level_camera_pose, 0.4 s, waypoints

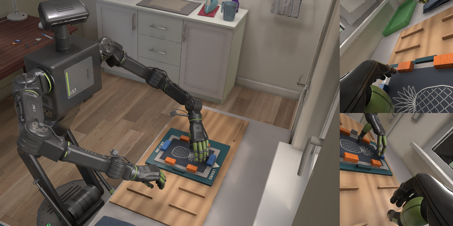R -9 1068 1010, 28 95 12, 87 -30 38, 12, tips 15 33 124, 21 60 125, 4 60 125, -12 61 122, -28 62 109. L 168 1119 1259, 4 98 -20, -18 20 96, 96, tips 16 13 122, 22 -105 124, 4 -106 125, -13 -107 122, -28 -103 103. Base. Camera 1181, 3 58 81, 100 -5 0
R498767503528595512587470538012t500500500i500500500m500500500r500500500l500500500 L542780565504598480482520596096t500500500i500500500m500500500r500500500l500500500 B500500500

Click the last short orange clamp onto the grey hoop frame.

R498767502528595512587470540013t500500499m499500500 L542781565504598483482518597096t500500501l500499499 B501500500
